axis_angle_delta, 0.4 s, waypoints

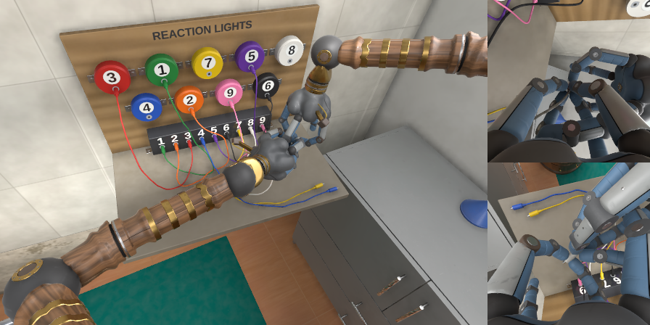R 715 -215 161, -10 16 -98, 84 54 0, 7, tips 0 -13 162, 116 0 177, 0 14 161, -116 0 177. L 696 -185 174, 51 -79 -34, 73 18 66, 8, tips 0 13 179, 16 0 179, 0 -14 179, -16 0 179. Base. Camera 169 184 821, 60 -24 -77, -33 -94 4

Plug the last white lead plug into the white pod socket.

right position: 0.0 0.0 0.0; rotation: 0.21 -0.54 -0.81 0.2; gripper: 0.0; thumb: 0.0 0.6 -0.4; index: 0.0 0.0 0.0; middle: 0.0 -0.9 -0.6; ring: 0.0 0.0 0.0
left position: 0.0 0.0 0.0; gripper: 0.3; thumb: 0.0 -0.1 -0.1; index: -0.8 0.0 -0.1; middle: 0.0 0.3 0.0; ring: 0.8 0.0 -0.1
base: 0.0 0.0 0.0
